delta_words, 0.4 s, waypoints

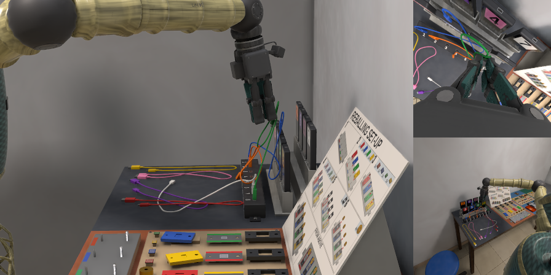R 119 313 1521, 18 98 5, 25 0 -97, 10. Base. Camera 521, -1 23 97, 100 3 0

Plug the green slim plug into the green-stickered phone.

R right 10 down 15 away 20 tipaway 2 cw 13 tipright 11 close 9 B500500500
